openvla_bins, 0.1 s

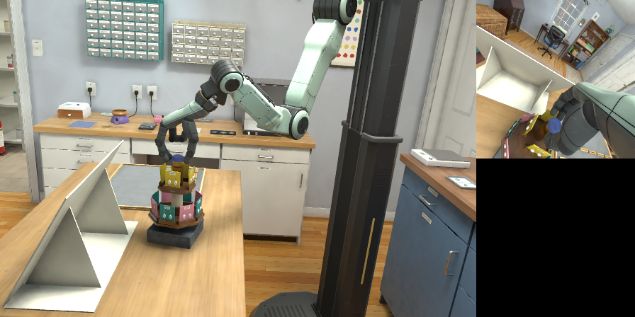R -168 -6 1118, -7 95 32, -97 -14 21, 37, tips 19 28 148, 30 84 150, 8 84 150, -13 49 80. Base. Camera 601, 6 -95 -31

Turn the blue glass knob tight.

128 128 127 129 99 120 83 128 128 128 128 128 128 128 128 128 128 128 128 128 128 128
